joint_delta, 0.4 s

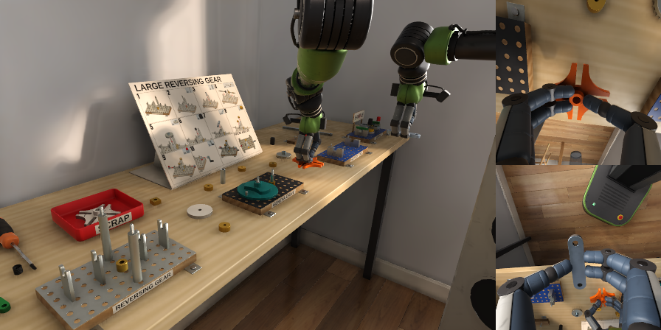R joints -21 -23 113 -40 -85 -96, 330 -200 953, 0 0 -100, -48 87 0, 13, tips 0 -16 129, 12 15 130, -12 14 130. L joints -27 12 60 31 -40 132, 500 -32 850, 0 0 -100, 54 -84 0, 12, tips 0 14 129, 12 -14 131, -12 -15 131. Torso joints 835. Base. Camera -274 508 1177, 86 -38 -35, -40 -92 2

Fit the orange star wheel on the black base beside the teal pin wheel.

R500500500500500500487t500506497i500495498m500494497 L501498508497494504488t500496498i500503499m500503498 B500500500
